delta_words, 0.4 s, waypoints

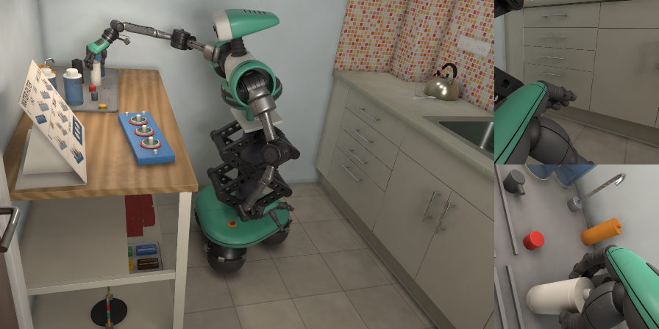R -671 596 1980, -23 96 15, -57 -1 -82, 42, tips 15 17 124, 24 73 125, 6 74 125, -10 40 66, -21 39 59. L 319 1099 1578, 83 55 -8, -40 48 -78, 96, tips 15 12 123, 21 -106 124, 4 -106 125, -13 -107 122, -28 -104 102. Base. Camera 1532, 6 47 88, 99 -12 0

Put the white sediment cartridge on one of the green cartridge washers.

R right 6 up 20 near 13 ccw 1 close 17t501524495i499488497m500488496r500500496l501501495 L right 0 B500500500
